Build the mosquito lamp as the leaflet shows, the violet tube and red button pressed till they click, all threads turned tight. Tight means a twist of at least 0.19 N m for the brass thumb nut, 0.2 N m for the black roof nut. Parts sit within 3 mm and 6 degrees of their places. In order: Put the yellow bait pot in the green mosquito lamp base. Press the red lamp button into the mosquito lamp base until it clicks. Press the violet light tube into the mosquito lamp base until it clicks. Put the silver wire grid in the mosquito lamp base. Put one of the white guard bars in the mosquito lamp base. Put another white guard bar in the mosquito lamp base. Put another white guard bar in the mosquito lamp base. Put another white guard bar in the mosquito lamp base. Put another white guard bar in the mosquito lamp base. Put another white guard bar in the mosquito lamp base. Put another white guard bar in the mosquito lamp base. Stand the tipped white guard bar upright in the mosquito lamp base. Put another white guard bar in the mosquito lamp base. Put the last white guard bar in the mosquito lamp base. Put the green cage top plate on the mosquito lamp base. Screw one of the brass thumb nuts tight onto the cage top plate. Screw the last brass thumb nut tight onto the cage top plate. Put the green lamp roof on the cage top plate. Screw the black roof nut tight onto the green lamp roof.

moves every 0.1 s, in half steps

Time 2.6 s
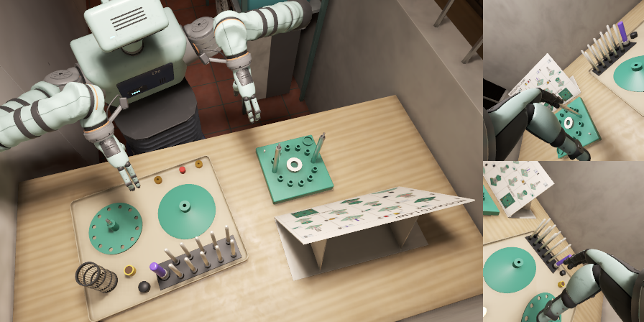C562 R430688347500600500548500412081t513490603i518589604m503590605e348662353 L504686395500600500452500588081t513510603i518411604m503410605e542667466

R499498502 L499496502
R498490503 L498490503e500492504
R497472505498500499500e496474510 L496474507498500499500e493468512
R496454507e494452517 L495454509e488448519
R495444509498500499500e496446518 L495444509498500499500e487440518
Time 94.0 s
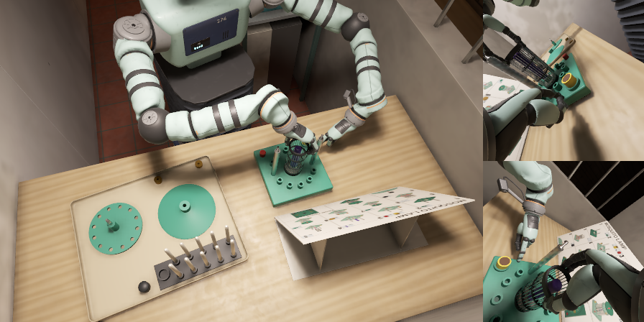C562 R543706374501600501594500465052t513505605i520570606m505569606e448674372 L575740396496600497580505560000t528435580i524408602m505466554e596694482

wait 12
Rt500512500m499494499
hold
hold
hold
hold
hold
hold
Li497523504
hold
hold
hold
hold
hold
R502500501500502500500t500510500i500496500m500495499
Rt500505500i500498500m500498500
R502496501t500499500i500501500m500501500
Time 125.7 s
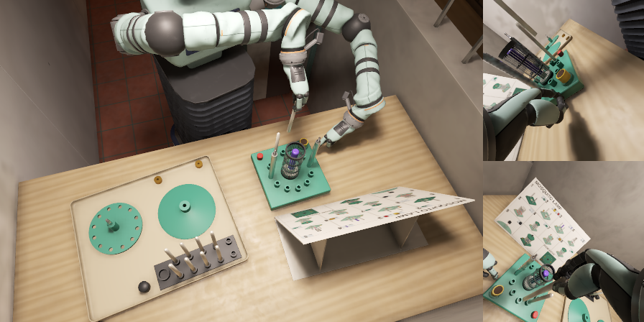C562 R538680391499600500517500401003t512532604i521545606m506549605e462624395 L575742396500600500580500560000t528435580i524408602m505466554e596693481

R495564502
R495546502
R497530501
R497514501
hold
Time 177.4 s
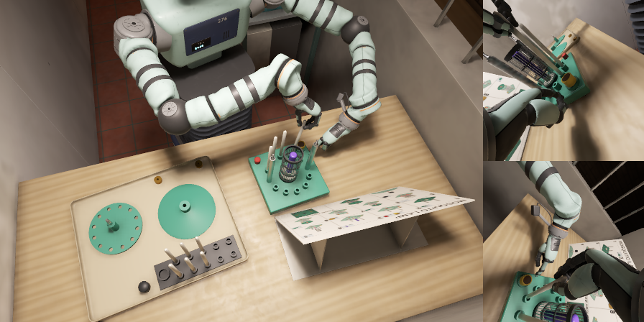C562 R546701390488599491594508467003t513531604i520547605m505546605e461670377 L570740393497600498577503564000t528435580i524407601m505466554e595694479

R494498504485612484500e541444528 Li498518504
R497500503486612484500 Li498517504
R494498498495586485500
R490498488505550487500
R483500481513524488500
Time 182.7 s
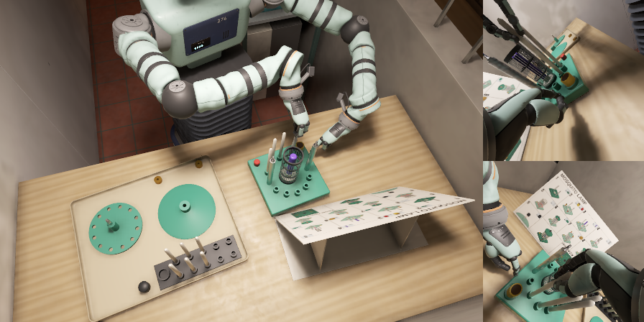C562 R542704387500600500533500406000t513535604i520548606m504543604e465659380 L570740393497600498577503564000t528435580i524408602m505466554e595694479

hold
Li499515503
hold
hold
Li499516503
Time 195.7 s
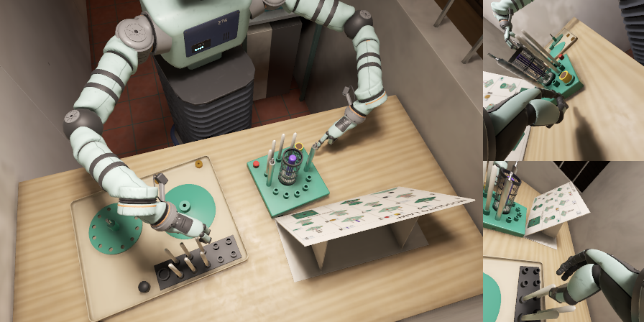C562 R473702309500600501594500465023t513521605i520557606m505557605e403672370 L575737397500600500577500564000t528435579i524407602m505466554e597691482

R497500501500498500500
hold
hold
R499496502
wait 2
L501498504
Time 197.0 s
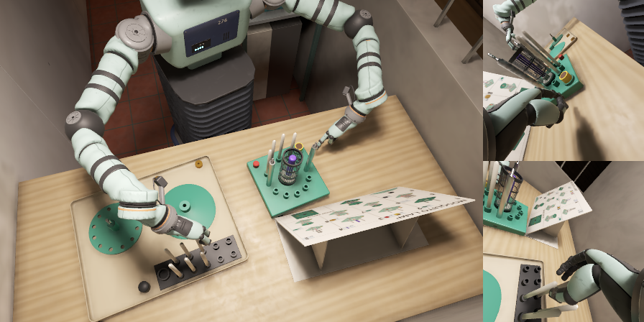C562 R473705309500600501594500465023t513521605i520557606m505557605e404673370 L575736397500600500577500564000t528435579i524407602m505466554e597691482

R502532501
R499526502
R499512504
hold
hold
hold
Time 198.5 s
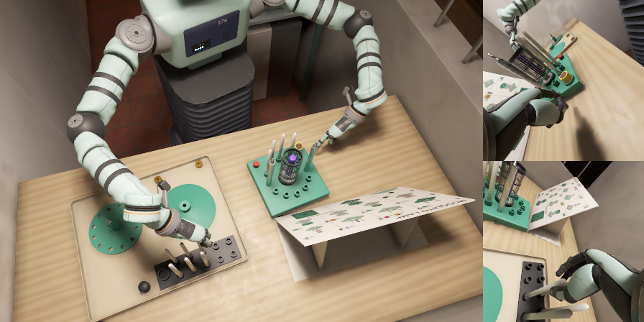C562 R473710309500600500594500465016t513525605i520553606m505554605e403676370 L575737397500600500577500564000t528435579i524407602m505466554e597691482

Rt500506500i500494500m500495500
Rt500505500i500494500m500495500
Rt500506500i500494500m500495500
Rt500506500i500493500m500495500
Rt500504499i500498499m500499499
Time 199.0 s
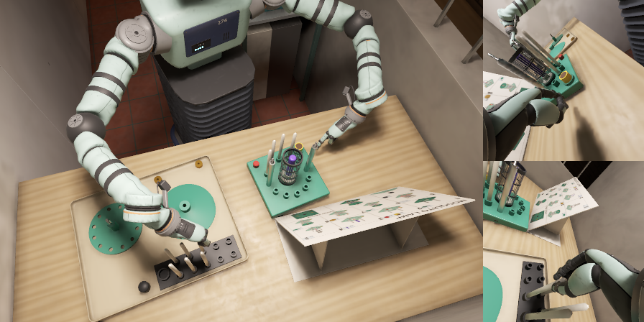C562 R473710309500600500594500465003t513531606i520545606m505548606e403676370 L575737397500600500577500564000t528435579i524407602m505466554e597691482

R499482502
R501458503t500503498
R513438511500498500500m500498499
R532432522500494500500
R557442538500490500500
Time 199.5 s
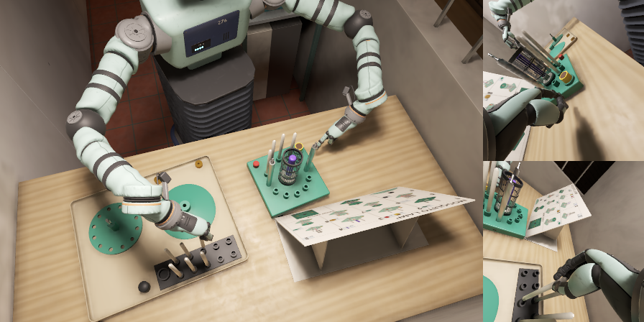C562 R477699311500600500595500467003t513532604i520545605m505549605e406671369 L575736397500600500577500564000t528435579i524407602m505466554e597691482

R578462549500486500500
R589478554500484500500e556488493
R590482556500482500500
R590480558500482500500
R590482556501482498500
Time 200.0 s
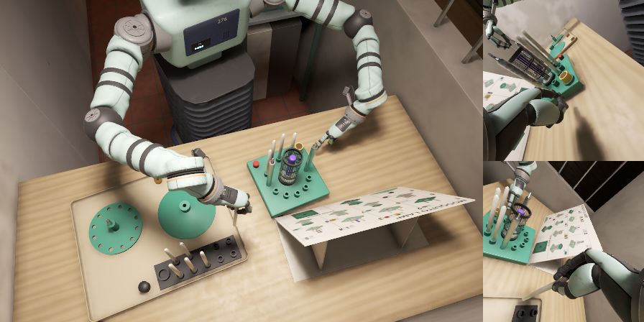C562 R501692325499600500598501482003t513532604i520545605m505549605e420667367 L575737397500600500577500564000t528435579i524407602m505466554e597691482

R590482556501482498500
R590482556500482500500
R588482555500482500500
R590482558501482498500
R588482557499484497500
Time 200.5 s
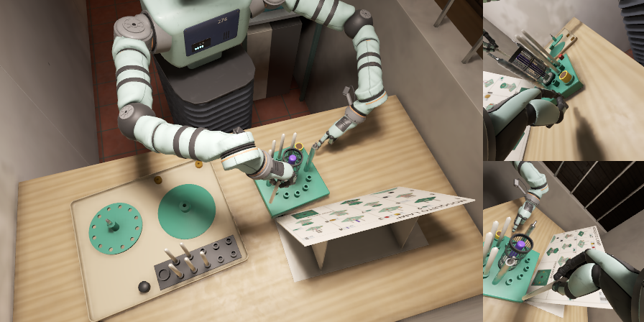C562 R526688340499600501600501500003t513532604i520545605m505549605e441665369 L575737397500600500577500564000t528435579i524407602m505466554e597691482

R588480555498484499500
R587482555500484500500
R585486554501484498500
R567500543499486497500
R541520528498492499500
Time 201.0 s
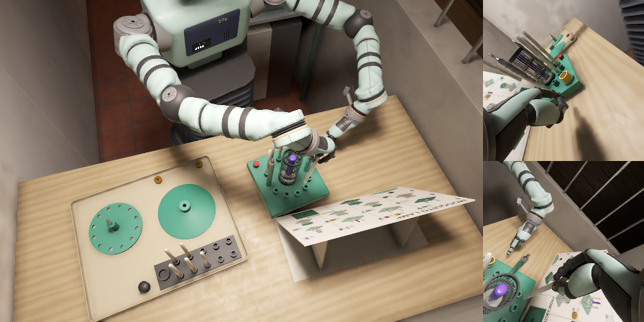C562 R550685354499600500599501515003t513532604i520545605m505549605e465661380 L575737397500600500577500564000t528435579i524407602m505466554e597691482

R518530515498496499500
R502530507
R495520502501500498500
hold
R495500502
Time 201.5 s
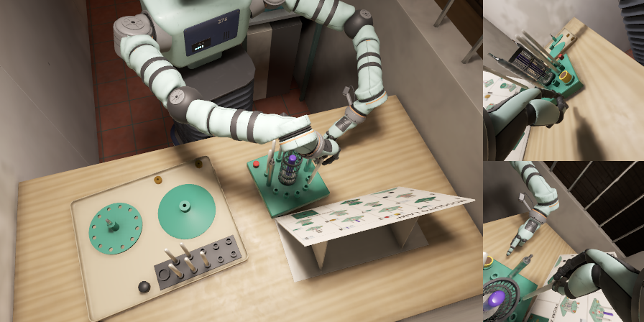C562 R553692355500600500599500517003t513532604i520545605m505549605e467664381 L575737397500600500577500564000t528435579i524407602m505466554e597691482

hold
hold
hold
hold
R493496502
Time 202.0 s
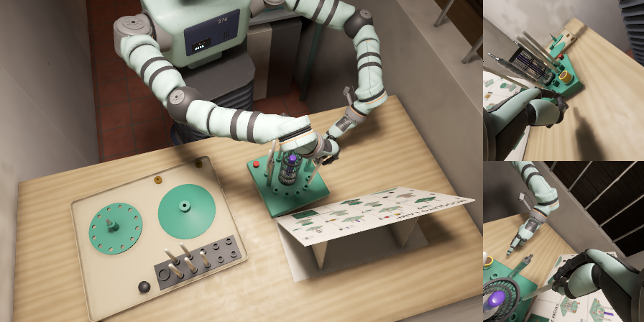C562 R553692355500600500599500517003t513532604i520545605m505549605e467664381 L575737397500600500577500564000t528435579i524407602m505466554e597691482

hold
R493496502
hold
hold
R501512504
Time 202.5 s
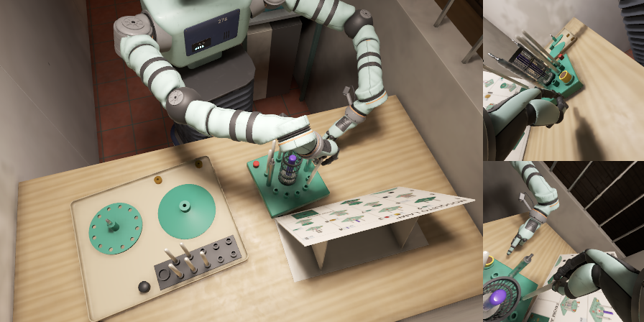C562 R552692355500600500599500517003t513532604i520545605m505549605e466664380 L575737397500600500577500564000t528435579i524407602m505466554e597691482

R502528505e505510504
R501528504498500499500
R497520503
R495514502
R494508504498500499500
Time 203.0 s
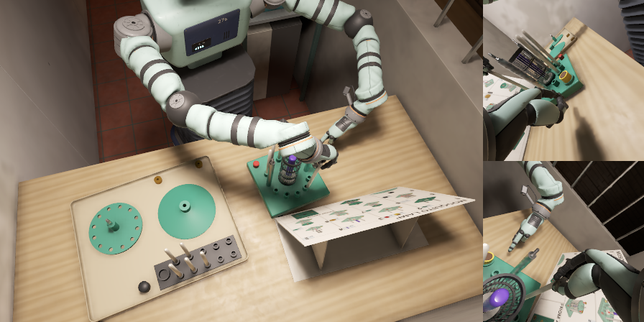C562 R553699356500600499599500517003t513532604i520545605m505549605e465667380 L575737397500600500577500564000t528435579i524407602m505466554e597691482

R492504516491500497500
R490502528481502495500
R489500526482512496500
R489500517489528494500
R490500509495562490500
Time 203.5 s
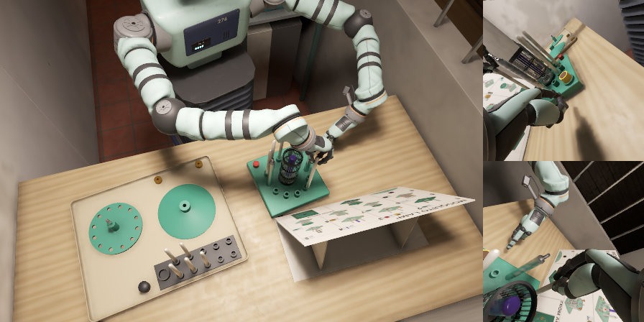C562 R552700360503599487600498506003t513532604i520545605m505549605e456668375 L575737397500600500577500564000t528435579i524407602m505466554e597691482

R488500504500592487500
R488500504505606485500
R490498505506612483500
R492498505504614482500
R491498501504606482500
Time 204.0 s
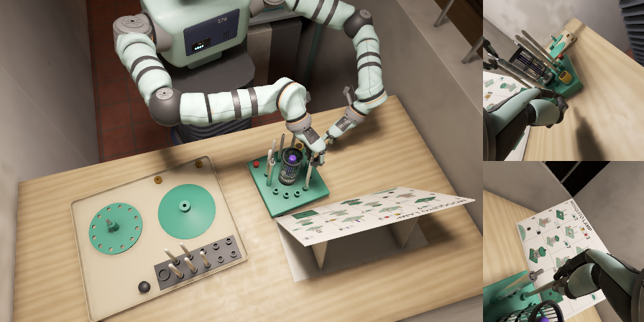C562 R549701361503599487559488420003t513532604i520545605m505549605e459659377 L575737397500600500577500564000t528435579i524407602m505466554e597691482

R479496482518564481500
R468496465528514480500
R472498473517456489500
R485498495495410496500
R495496507483390500500
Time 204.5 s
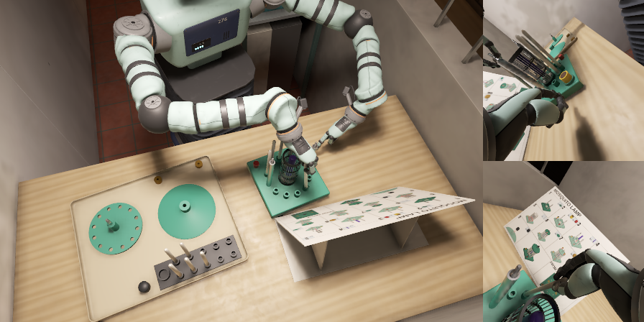C562 R545701357513599500563492423003t513532604i520545605m505549605e449664372 L575737397500600500577500564000t528435579i524407602m505466554e597691482

R499496508480386501500
R500498506480386501500
R501498504482394504500
R509496499491424507500
R518494496502458513500
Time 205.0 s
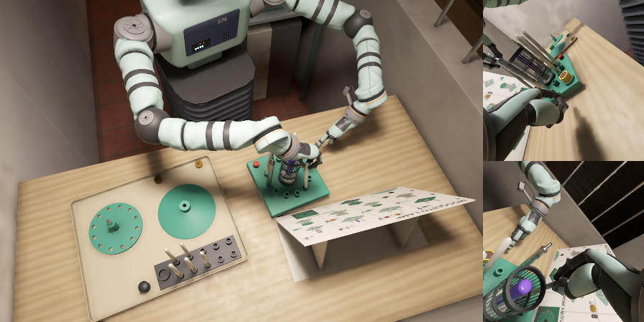C562 R546701357511599496599490509003t513532604i520545605m505549605e448672371 L575737397500600500577500564000t528435579i524407602m505466554e597691482

R523496496505482517500
R520498499503496516500
R510498502500500511500
hold
R496496501
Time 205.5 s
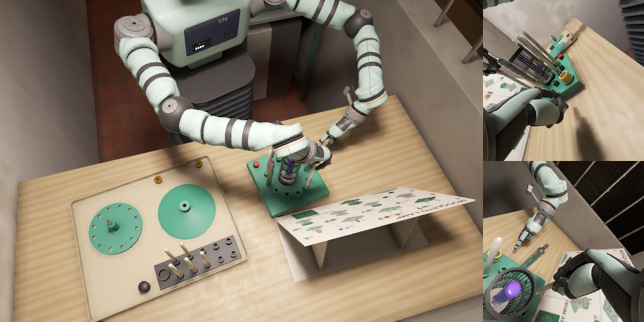C562 R550702356499600500599501517003t513532604i520545605m505549605e461669377 L575737397500600500577500564000t528435579i524407602m505466554e597691482

hold
Rt501504499m500497499
R497502503t502508498i499497499m500495498
R497508503t502509497m500494497
R496510501t501509497i499496499
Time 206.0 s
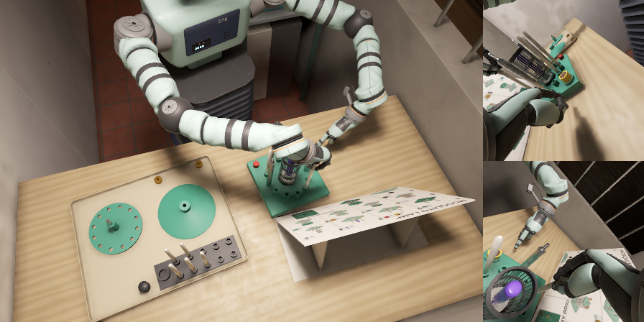C562 R550703356500600499599501517001t514533604i520545605m505548605e460670377 L575737397500600500577500564000t528435579i524407602m505466554e597691482

R496508501
Rt499508497
R497500503
hold
hold
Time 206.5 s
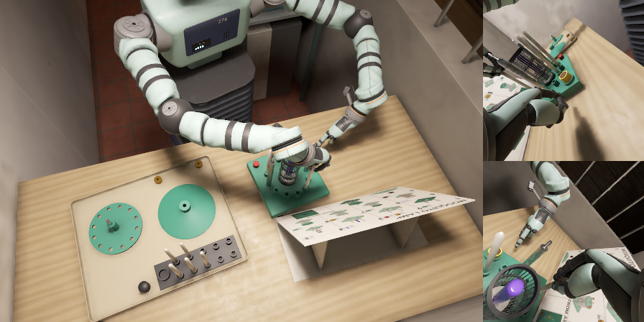C562 R550704356500600499599500517001t514533604i520545605m506548605e460671377 L575737397500600500577500564000t528435579i524407602m505466554e597691482

R496496501501502498500t500506498i499497499m499496498
Rt500502499i500499499m500498499
R495496502500504500500t500499500i500501500m500501500
Rt500499500i500502500m501502500
Rt500498500i500502500m500502500
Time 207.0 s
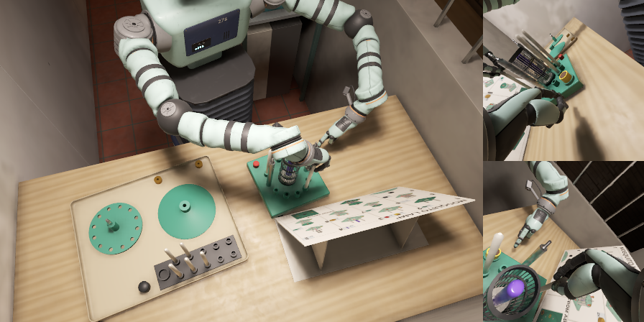C562 R550704356500600500599500514004t514531604i520546605m506549605e460671376 L575737397500600500577500564000t528435579i524407602m505466554e597691482

Rt500498500i500503500m500503500
R497492501500498500500t500494500i500508500m500506500
R497484501500496500500t499492500i500510500m500507500
R495470502m500505500
R494456500m500502500
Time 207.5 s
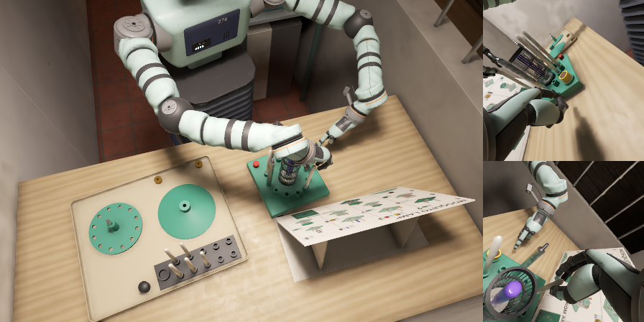C562 R550701356500600500599500516020t513524604i520556605m506557605e460669377 L575737397500600500577500564000t528435579i524407602m505466554e597691482

R482442491500504500500
R465438479500510500500
R444460461500518500500e454478481
R425488447500524500500
R417504440500526500500
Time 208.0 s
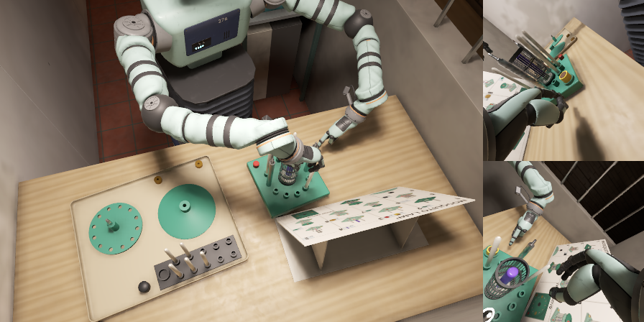C562 R539691348500600499600500503022t513522604i520557605m506557605e450663372 L575737397500600500577500564000t528435579i524407602m505466554e597691482

R416510438500528500500
R416510438500528500500
R417510440500526500500
R417510440500526500500
R416512440500528500500
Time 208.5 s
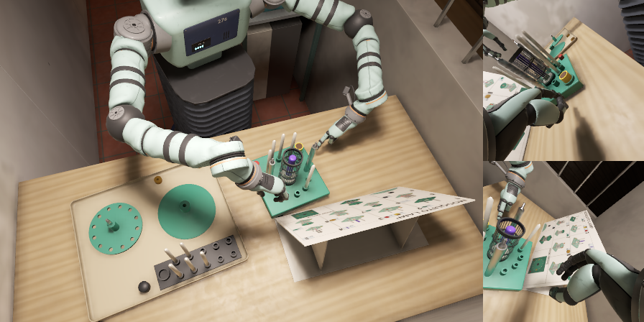C562 R517694330500600499597500478022t513522604i520557605m506557605e430665368 L575737397500600500577500564000t528435579i524407602m505466554e597691482

R417512440500528500500e450500497
R418512438500528500500
R417512440500528500500
R419510441500528500500
R421510442500526500500
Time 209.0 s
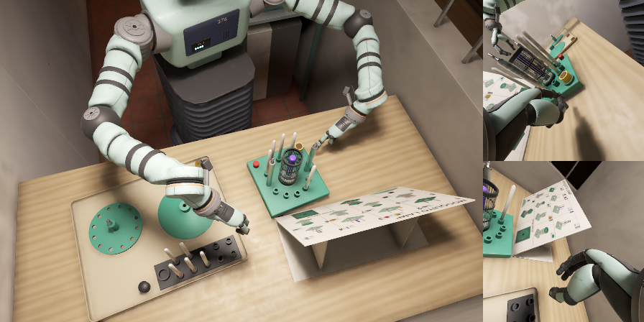C562 R496698315500600500589500455022t513522604i520557605m506557605e416666368 L575737397500600500577500564000t528435579i524407602m505466554e597691482

R426510446499524502500
R436508453499522502500
R449504465500518500500
R462502476500514500500
R474502484497508501500
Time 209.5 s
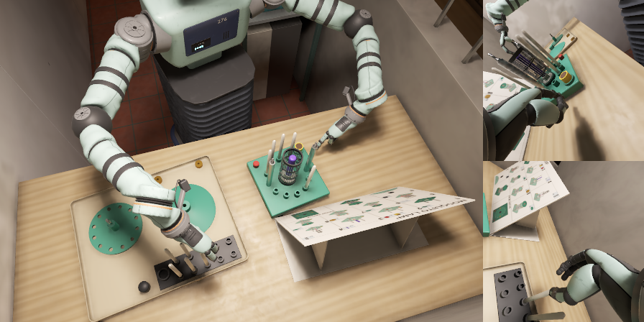C562 R478701301500600501577500437022t513522604i520557605m506557605e411667368 L575737397500600500577500564000t528435579i524407602m505466554e597691482

R488500493497504501500
R496498499500502500500
R499496502
hold
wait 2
R501496504
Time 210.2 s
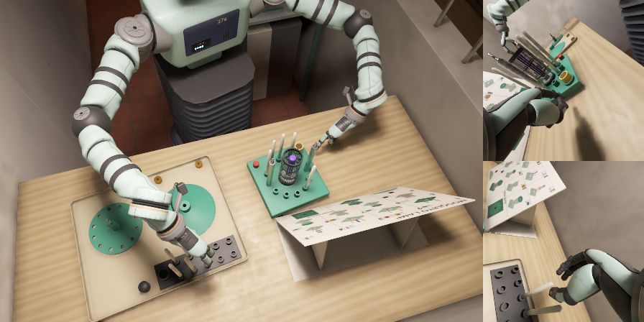C562 R476701299500600500576500435022t513522604i520557605m506557605e410667369 L575737397500600500577500564000t528435579i524407602m505466554e597691482

R504496506
hold
hold
hold
R501518503
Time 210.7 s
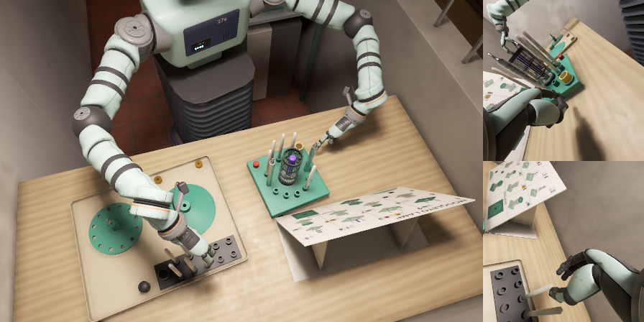C562 R477701300500600500576500435022t513522604i520557605m506557605e410667368 L575737397500600500577500564000t528435579i524407602m505466554e597691482

R501538503
R501538503 L499498502
R499528502
R499512504
hold
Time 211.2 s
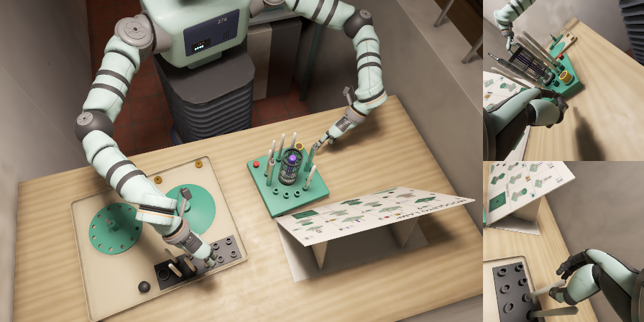C562 R478710300500600500576500435022t513522604i520557605m506557605e410671368 L575737397500600500577500564000t528435579i524407602m505466554e597691482

hold
hold
Rt500505500i500495500m500495500
hold
Ri500495500m500495500
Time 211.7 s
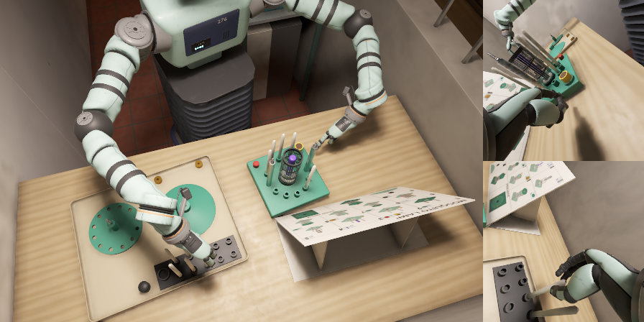C562 R477710300500600500576500435014t513526604i520553605m506553605e410671368 L575737397500600500577500564000t528435579i524407602m505466554e597691482

Rt499504500i500495500m500495500
Rt499504500i500495500m500495500
Rt500504500i500495500m500495500
Rt500504500i500494500m500495500
Rt500499500i500494500m499500500
